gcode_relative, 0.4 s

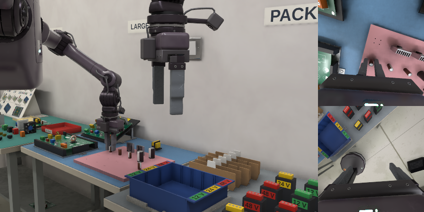R 389 -424 322, 0 0 -100, 0 -100 0, 110. L 364 359 19, 0 0 -100, 70 -72 0, 19. Base. Camera 230 -999 409, 24 96 -16, 97 -24 0

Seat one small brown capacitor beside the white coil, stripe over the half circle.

T2 G91 G1 X0.3 Y-0.5 Z4.5 A0.1 B0.2 C0.0 S6.9
